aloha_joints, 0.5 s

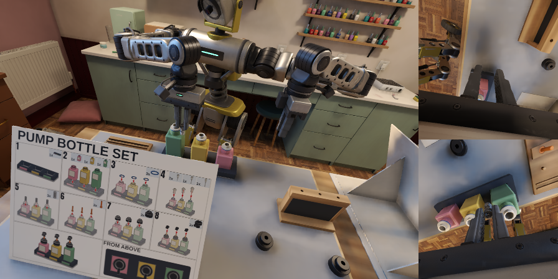R joints 93 -4 -79 72 -90 102 -114, 433 85 206, 0 -1 -100, 17 -99 0, 14. L joints 139 89 -119 126 -77 105 -32, 300 359 223, 1 0 -100, 95 33 0, 23. Torso joints 384. Base. Camera 837 343 533, -73 -30 -62, -45 88 11
[2.433, 1.547, -2.076, 2.208, -1.340, 1.840, -0.552, 0.21, 1.630, -0.067, -1.379, 1.252, -1.572, 1.774, -1.989, 0.13, 0.384, 0.000, 0.000, 0.000]

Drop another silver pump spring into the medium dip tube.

[2.434, 1.549, -2.075, 2.208, -1.340, 1.841, -0.553, 0.21, 1.657, -0.168, -1.424, 1.312, -1.523, 1.723, -1.983, 0.11, 0.383, 0.000, 0.000, 0.000]
